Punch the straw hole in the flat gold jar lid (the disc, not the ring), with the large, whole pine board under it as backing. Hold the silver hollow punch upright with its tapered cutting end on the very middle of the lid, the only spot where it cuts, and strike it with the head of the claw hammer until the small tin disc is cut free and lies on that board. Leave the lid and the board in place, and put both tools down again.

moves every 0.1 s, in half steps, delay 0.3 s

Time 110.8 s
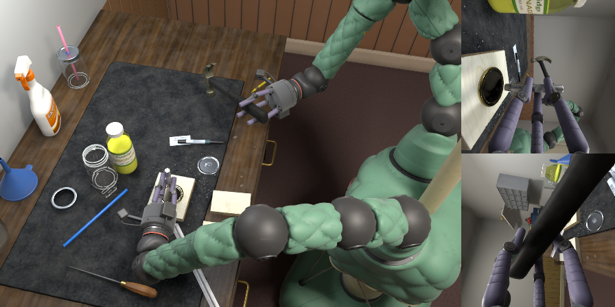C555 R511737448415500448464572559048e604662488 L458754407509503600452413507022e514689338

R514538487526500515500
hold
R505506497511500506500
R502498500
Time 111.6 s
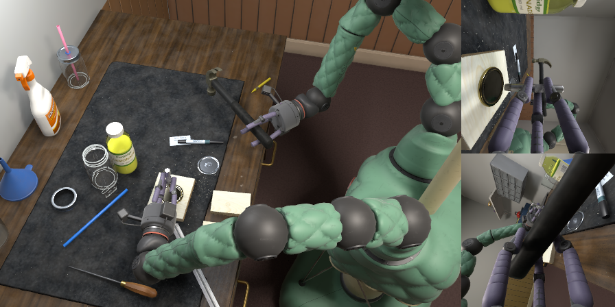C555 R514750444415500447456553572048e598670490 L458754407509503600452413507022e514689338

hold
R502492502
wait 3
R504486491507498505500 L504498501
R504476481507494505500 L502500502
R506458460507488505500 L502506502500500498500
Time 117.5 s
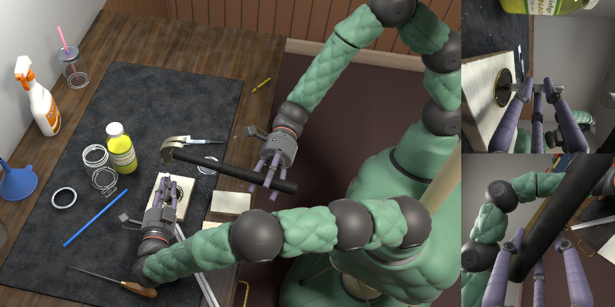C555 R519723382465501406413536533049e592655461 L457759407509502600450413506022e512694338

R502492502503500514500
R502494502503500514500
hold
hold
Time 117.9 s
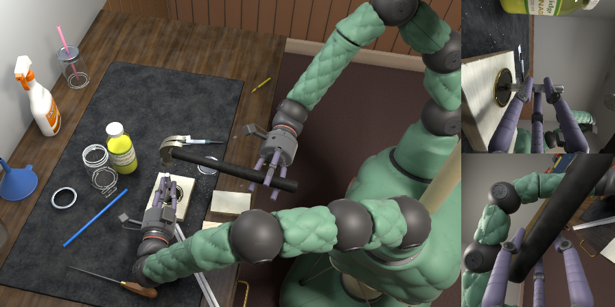C555 R519722382465500406413537532049e592655461 L457759407509502600450413506022e512694338

R502494502504500509500
hold
hold
R501422506510500531500
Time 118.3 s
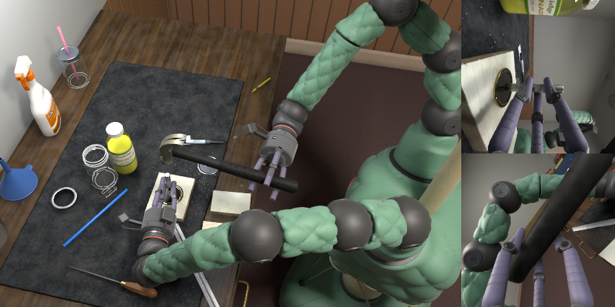C555 R519722382465500406412535532049e592655461 L457759407509502600450413506022e512694339

R498352513519500551500
R497304517524500567500
R500312518524500567500
R499354515517502552500
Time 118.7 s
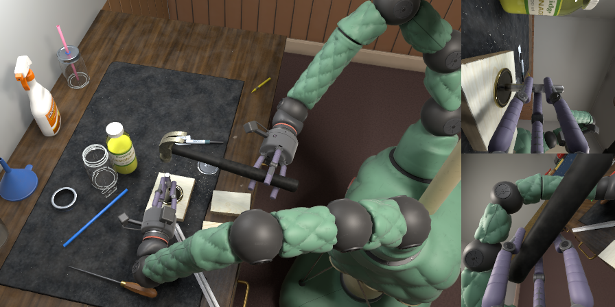C555 R518713382466500406409526533049e597651461 L457759407509502600450414506022e512694339

R498412511
R494548509493502487500
R487688509478500443500
R482782510468500413500
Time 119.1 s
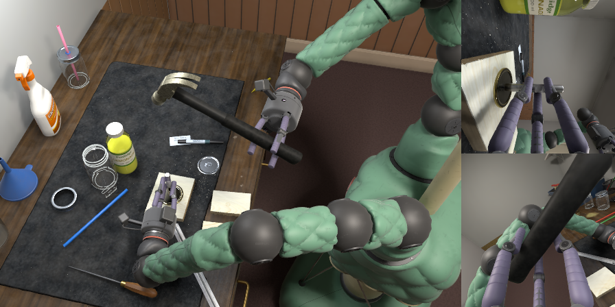C555 R518688385465500406406495535049e612643462 L457759407509502600451413506022e512694339

R484798509465500407500
R487780509467500415500
R493742507474502430500
R506604501491502473500
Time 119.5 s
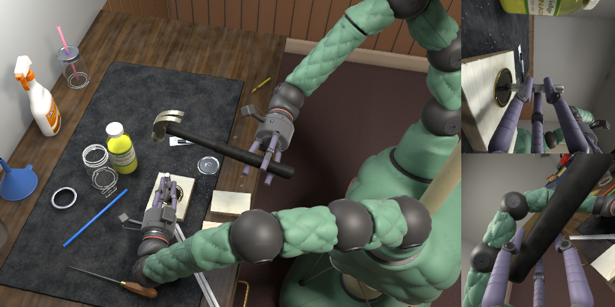C555 R515724386466500406413539532049e589657463 L457759407509502600450414506022e512694338

R531480492498502470500
R545368483510504498460
R545326483513502516460
R529354492509502513460
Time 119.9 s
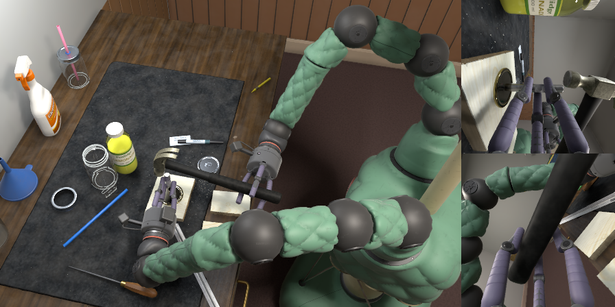C555 R513745387466497406415544529052e576672465 L457759407509502600451413506022e512694338

R518418496504500509490
R508466498501500504490
R502484500501500504490
hold
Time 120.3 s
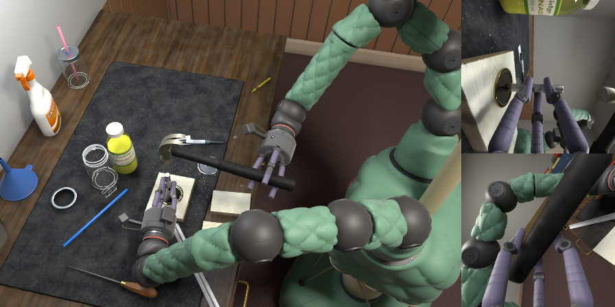C555 R519723385465501406413537533048e593656463 L457759407509502600451413506022e512694339

R502492502502500510500
hold
hold
R500422502510500531500
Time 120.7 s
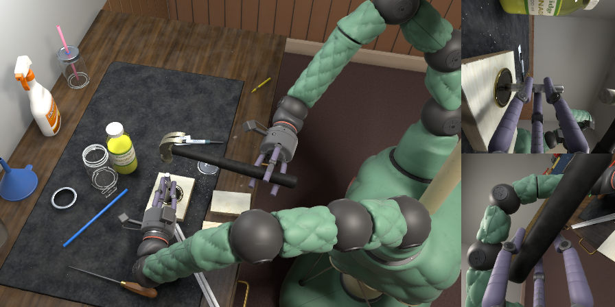C555 R519722385465501406414539533048e593655463 L457759407509502600450413506022e512694338

R498354502519500553500
R498308502527498572500
R502316502527500574500
R502356502520500557500
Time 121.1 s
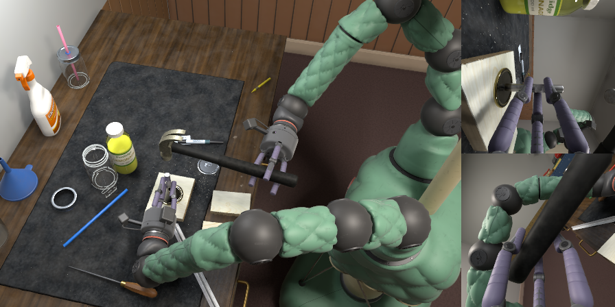C555 R519714385465500406411530533048e598651463 L457759407509502600450413506022e512694338

R500414502
R493550506494500489500
R487690507478500443500
R484784509466500411500e314616511
